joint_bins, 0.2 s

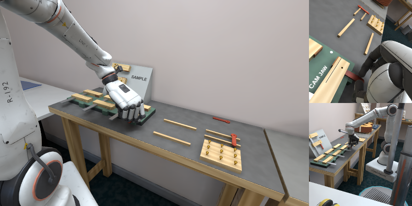R joints -40 -3 125 -61 88 100, 431 143 26, 2 4 -100, 34 -94 -3, 2, tips 25 50 155, 26 81 157, 9 64 89, -14 61 79, -31 60 72. Torso joints 388. Base. Camera 95 -330 392, 65 63 -42, 72 -69 6

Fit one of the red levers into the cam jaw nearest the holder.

128 128 128 128 128 128 11 128 126 128 128 131 128 128 128 130 128 128 128 128 128 129 128 128 128 128
